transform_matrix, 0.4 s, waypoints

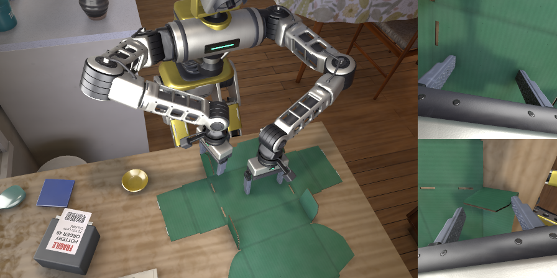R 385 -132 85, -1 0 -100, -97 -24 1, 79. L 482 10 16, 15 0 -99, -1 -100 0, 104. Base. Camera 882 -389 952, -53 26 -81, 36 93 6
right matrix: 0.238 -0.971 -0.009 0.385 -0.971 -0.238 0.003 -0.132 -0.005 0.008 -1.000 0.085; gripper: 0.079
left matrix: 0.989 -0.011 0.148 0.482 -0.010 -1.000 -0.003 0.010 0.148 0.001 -0.989 0.016; gripper: 0.104
base: 0.000 0.000 0.000

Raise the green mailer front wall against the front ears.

right matrix: 0.234 -0.972 0.000 0.437 -0.972 -0.234 0.002 -0.133 -0.002 -0.001 -1.000 0.097; gripper: 0.078
left matrix: 0.990 -0.019 0.139 0.481 -0.018 -1.000 -0.004 0.011 0.139 0.002 -0.990 0.006
